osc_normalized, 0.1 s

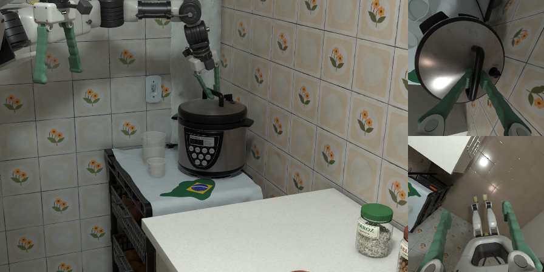R 434 27 424, 0 0 -100, 0 -100 0, 124. L 478 892 190, 16 31 -94, 57 75 34, 11. Camera 1257 -1076 706, -36 88 -31, 92 39 2

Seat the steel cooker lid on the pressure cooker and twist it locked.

[0.000, 0.000, 0.000, 0.000, 0.000, 0.000, -1.00, 0.001, -0.001, -0.006, 0.000, 0.000, 0.000, 0.99]
